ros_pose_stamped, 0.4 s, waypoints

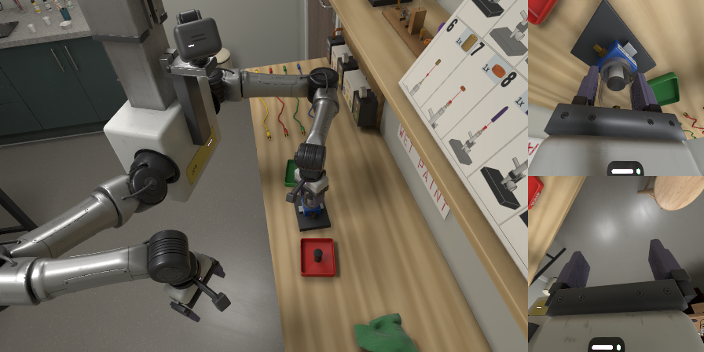R 288 -429 240, 13 9 -99, -19 -98 -11, 94. L 433 6 89, 0 0 -100, -84 54 1, 51. Base. Camera 579 -699 978, -26 62 -74, 95 29 -9
right_pose: {position: {x: 0.2879, y: -0.4294, z: 0.2405}, orientation: {x: -0.992, y: 0.099, z: -0.061, w: 0.049}}
right_gripper: {position: 0.0940}
left_pose: {position: {x: 0.4326, y: 0.0060, z: 0.0891}, orientation: {x: 0.480, y: -0.877, z: -0.003, w: 0.001}}
left_gripper: {position: 0.0513}
base: {forward: 0.0000, left: 0.0000, turn_left: 0.000}

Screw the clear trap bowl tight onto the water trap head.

left_pose: {position: {x: 0.4328, y: 0.0059, z: 0.0901}, orientation: {x: 0.809, y: -0.588, z: -0.001, w: -0.002}}
